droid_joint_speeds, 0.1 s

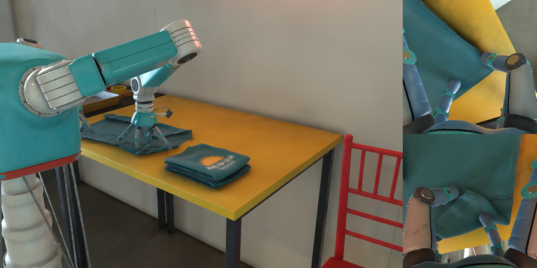R joints 104 40 -109 110 -80 54 57, 388 -107 15, -5 3 -100, -90 -43 4, 44, tips 0 -29 123, 95 0 110, 0 29 123, -94 0 111. L joints 71 62 -80 141 -109 79 -71, 292 197 13, 4 -5 -100, -97 -24 -3, 45, tips 0 29 123, 96 0 109, 0 -29 123, -91 0 113. Torso joints 375. Base. Camera -354 -1146 534, 65 67 -36, 71 -70 -1

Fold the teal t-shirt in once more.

[0.00, -0.01, 0.00, -0.02, 0.01, 0.00, -0.01, 0.64, 0.000, 0.000, 0.000, 0.000, 0.000, 0.000, 0.000, 0.000, 0.000, 0.000, 0.000, 0.000, -0.53, -0.22, 0.68, 0.09, -0.04, 0.59, -0.07, 0.64, 0.000, 0.000, 0.000, 0.000, 0.000, 0.000, 0.000, 0.000, 0.000, 0.000, 0.000, 0.000, 0.001, 0.000, 0.000, 0.00]
